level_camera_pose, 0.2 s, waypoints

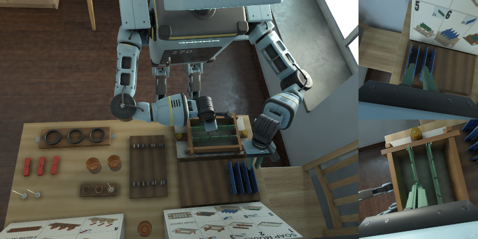R 275 1048 508, 39 92 4, 10 0 -99, 2. L 407 972 307, 5 90 -42, -100 1 -9, 22. Base. Camera 1914, 10 88 46, 99 -11 0
R569762377539592504510500401002 L602743327505590458400501491022 B500500500

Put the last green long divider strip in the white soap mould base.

R569763377539592504510500401000
